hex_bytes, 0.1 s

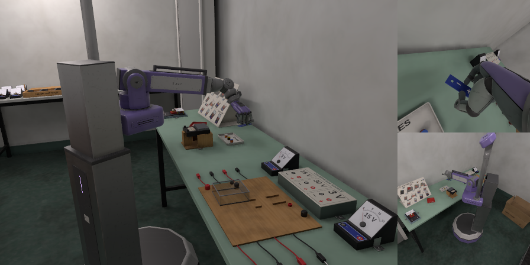R 222 485 1589, 0 100 -1, 67 -1 -74, 3, tips 17 30 105, 18 64 104, 7 33 70, -8 29 64, -17 31 56. Base. Camera 606, -1 31 95, 100 4 0

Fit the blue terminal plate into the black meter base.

8796A38018008027C6FFF800800800800800800800800800800800800800800800800800800
